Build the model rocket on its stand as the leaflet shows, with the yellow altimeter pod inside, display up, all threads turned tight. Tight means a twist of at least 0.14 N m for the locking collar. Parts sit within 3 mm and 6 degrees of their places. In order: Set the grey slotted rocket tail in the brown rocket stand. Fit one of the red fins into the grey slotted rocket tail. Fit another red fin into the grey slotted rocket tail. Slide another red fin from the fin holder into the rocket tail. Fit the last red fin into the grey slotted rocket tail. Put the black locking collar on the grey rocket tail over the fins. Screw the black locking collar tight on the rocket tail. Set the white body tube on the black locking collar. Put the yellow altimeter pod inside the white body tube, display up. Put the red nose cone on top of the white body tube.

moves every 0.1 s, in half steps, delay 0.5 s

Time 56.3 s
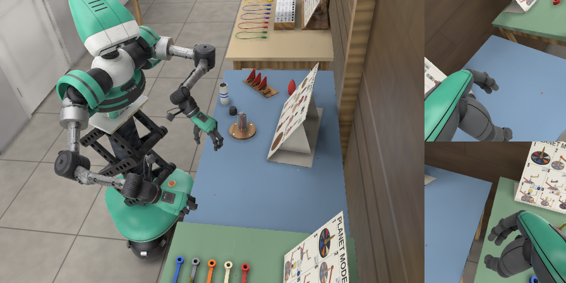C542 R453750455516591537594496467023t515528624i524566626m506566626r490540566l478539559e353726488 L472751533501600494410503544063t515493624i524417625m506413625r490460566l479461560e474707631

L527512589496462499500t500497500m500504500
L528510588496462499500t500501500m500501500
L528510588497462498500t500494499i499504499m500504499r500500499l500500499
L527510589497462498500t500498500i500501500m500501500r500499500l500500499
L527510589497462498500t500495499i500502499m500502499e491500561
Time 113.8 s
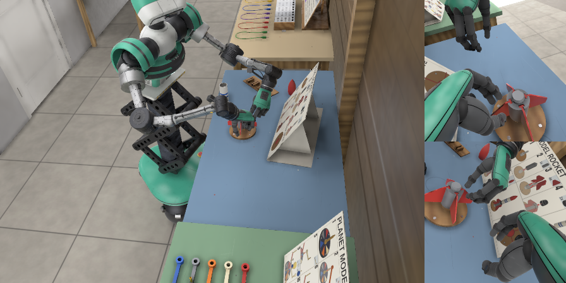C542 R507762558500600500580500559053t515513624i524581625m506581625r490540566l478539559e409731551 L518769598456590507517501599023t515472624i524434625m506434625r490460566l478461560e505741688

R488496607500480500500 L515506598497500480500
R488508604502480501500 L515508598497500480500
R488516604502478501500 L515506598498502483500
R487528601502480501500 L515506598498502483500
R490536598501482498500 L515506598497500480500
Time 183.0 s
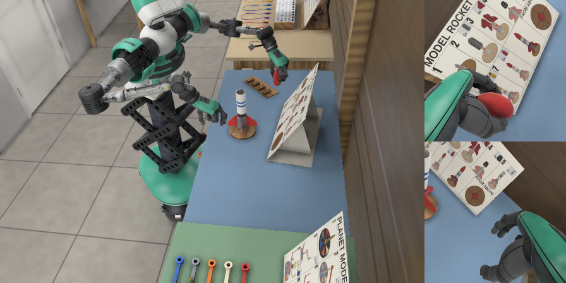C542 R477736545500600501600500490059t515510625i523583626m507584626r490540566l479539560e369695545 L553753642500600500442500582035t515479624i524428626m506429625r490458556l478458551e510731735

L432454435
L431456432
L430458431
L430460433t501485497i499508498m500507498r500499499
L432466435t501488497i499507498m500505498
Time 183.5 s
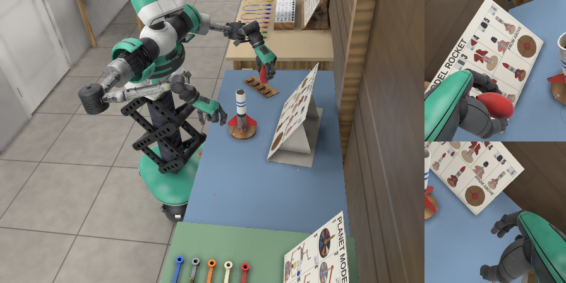C542 R477735545500600500600500490059t515510625i523583626m507584626r490540566l479539560e369695545 L535738625500600500442500582035t515479624i524428626m506429625r490458556l478458551e515728718

L438474439
L458504463
L482532484
L497528498
hold
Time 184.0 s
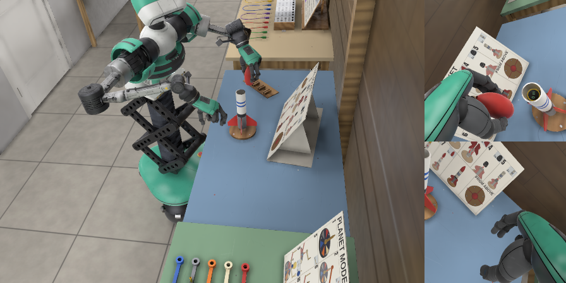C542 R477736545500600500600500490059t515510625i523583626m507584626r490540566l479539560e369695545 L516727607500600501442499582035t515479624i524428626m506429625r490457556l478458551e516723695

hold
hold
L500506500499500502500
L500514500496500505500e500506513
L500518500
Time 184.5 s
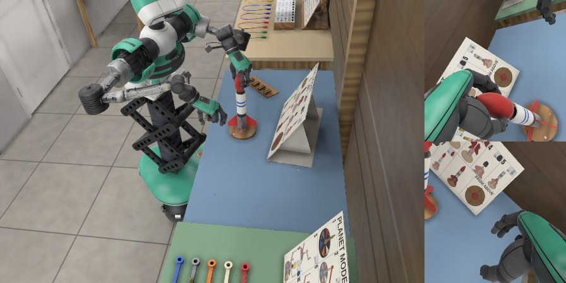C542 R477736545500600501600500490059t515510625i523583626m507584626r490540566l479539560e369695545 L509729599500600500442499582035t515479624i524429625m506429625r490457556l478458551e514724690

L502522501
L500524500
L499522502
L499514502
hold
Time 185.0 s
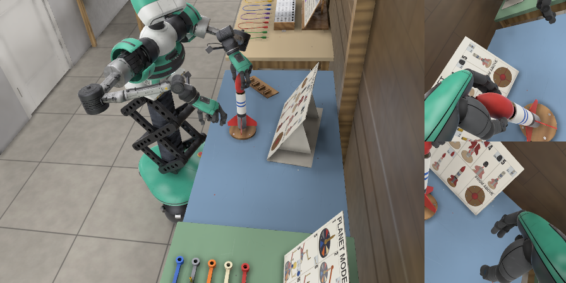C542 R477735545500600501600500490059t515510625i523583626m507584626r490540566l479539560e369695545 L509731599498600499443500582035t515479624i524429625m506429625r490457556l478458551e514725692

Lt502485498m499506499
Lt502483497i499508498m499507498
Lt502487498i499507499m500505499
Lt500496499i500502499m501502499
Lt500501500i500499500m501499500
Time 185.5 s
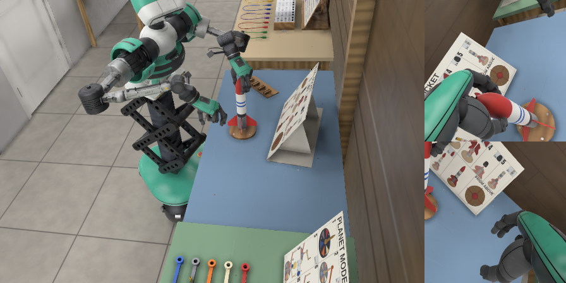C542 R477735545500600501600500490059t515510625i523583626m507584626r490540566l479539560e369695545 L509736600498600499443500582035t515479624i524429625m506429625r490457556l478458551e514728694

Lt500502500i500499500m500499500
Lt500502500i500498500m500498500
Lt500502500i500498500m500497500
Lt500505500i500495500m500494500r500501501l500501501
Lt500504500i500495500r500501502
Lm500496500r500500505l501502505
Lr500501504l501501503
Lr500502507l501502504
Lr500501505l500501504
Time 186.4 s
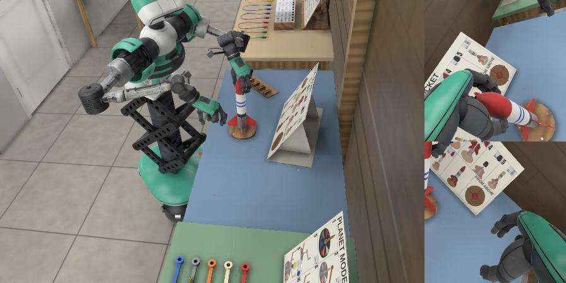C542 R477736545500600501600500490059t515510625i523583626m507584626r490540566l479539560e369695545 L509736599498600499443500582042t515482624i524425625m506426625r490457556l478458551e514728694

Lr500500504
Lr500500502
Ll501500501
L500496500t500503500i500497500m500497500
L500474500t500504500i500495500m500496500
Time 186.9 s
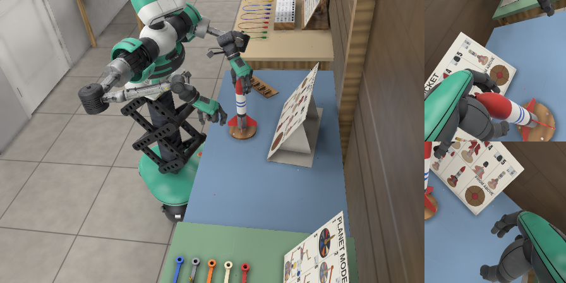C542 R477735545500600501600500490059t515510625i523583626m507584626r490540566l479539560e369695545 L509736599498600499443500582050t515486624i524421625m506421625r490460563l479461556e514728694

L500452500t500504500
L497440500m500498500
L500436500
L502436504
L505440514
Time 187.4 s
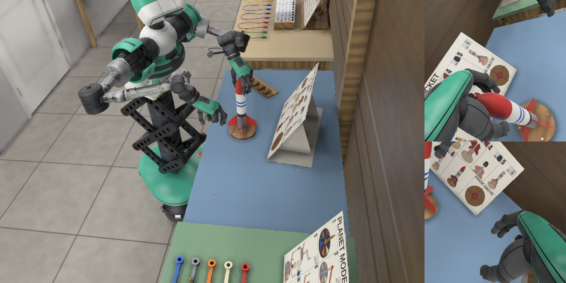C542 R477736545500600501600500490059t515510625i523583626m507584626r490540566l479539560e369695545 L509734599498600499443500582055t515488624i524418625m506418625r490460566l479461559e514727693

L514452541e516468528
L525464570e526466568
L531474587e526466594
L533480591e516480593
L529482580e505494575
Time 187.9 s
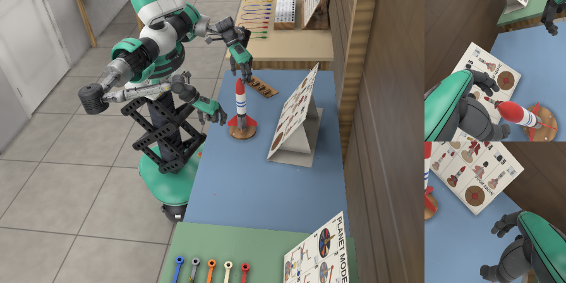C542 R477736545500600501600500490059t515510625i523583626m507584626r490540566l479539560e369695545 L509718601498600499443500582059t515490624i524416625m506416625r490460566l479461559e515718688

L522488560e501500554
L511494531
L504498511
hold
hold
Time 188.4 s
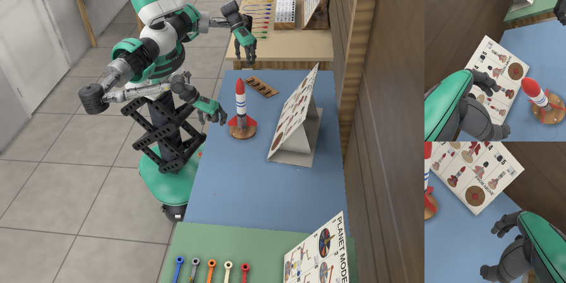C542 R477735545500600501600500490059t515510625i523583626m507584626r490540566l479539560e369695545 L517710622498600498442500582059t515490624i524416625m506416625r490460566l479461559e520712709

hold
hold
hold
hold
hold
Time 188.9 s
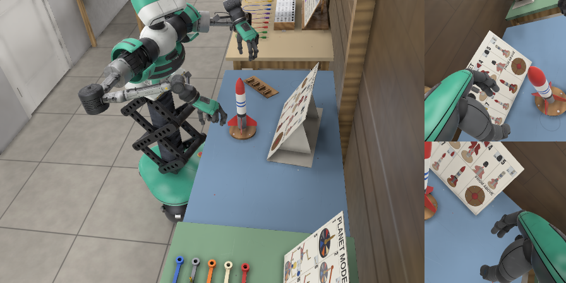C542 R477735545500600501600500490059t515510625i523583626m507584626r490540566l479539560e369695545 L519710626498600499443500582059t515490624i524416625m506416625r490460566l479461559e520712713

hold
hold
hold
hold
hold
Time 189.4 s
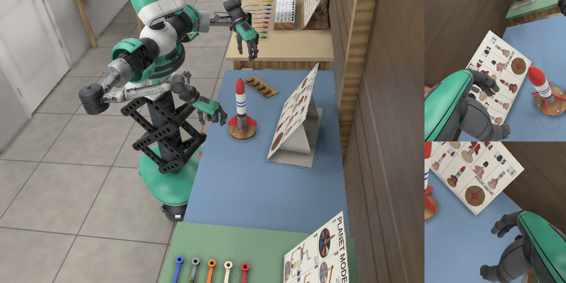C542 R477736545500600501600500490059t515510625i523583626m507584626r490540566l479539560e369695545 L519710626498600499443500582059t515490624i524416625m506416625r490460566l479461559e520712713

done
